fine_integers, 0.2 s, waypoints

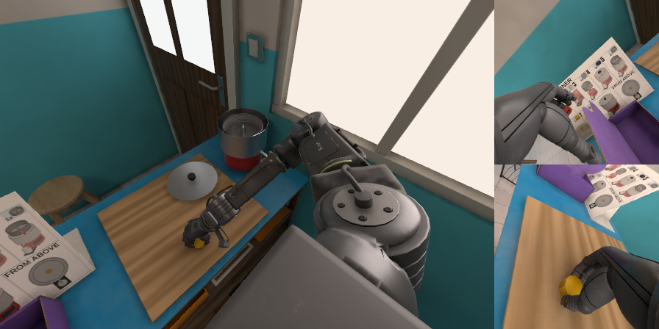R 390 -134 26, 0 0 -100, 64 77 0, 27, tips 13 17 105, 18 57 105, 3 56 105, -11 51 102, -23 53 92. L 451 347 364, 0 0 -100, -100 0 0, 81, tips 13 10 103, 18 -89 104, 3 -90 105, -11 -90 102, -24 -88 86. Base. Head -47 47. Camera 107 -58 665, 46 -50 -73, -73 -68 0
39034,-13389,2608,10666,29548,21,2673,1311,1708,10466,1768,5686,10541,277,5596,10534,-1072,5073,10216,-2301,5269,9157,45062,34669,36358,22197,-22196,-13,8060,1263,1037,10329,1774,-8906,10425,335,-8955,10524,-1054,-9012,10210,-2366,-8788,8574,0,0,0,-8210,8197

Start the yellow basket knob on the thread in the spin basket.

40494,-16634,8818,10733,29540,12,1136,1330,2603,10332,1700,5124,10338,306,5231,10418,-1073,5016,10216,-2308,5261,9159,45077,34620,36367,22208,-22196,-7,8060,1263,1037,10329,1774,-8906,10425,335,-8955,10524,-1054,-9012,10210,-2366,-8788,8574,-28,-46,-5,-8204,8197
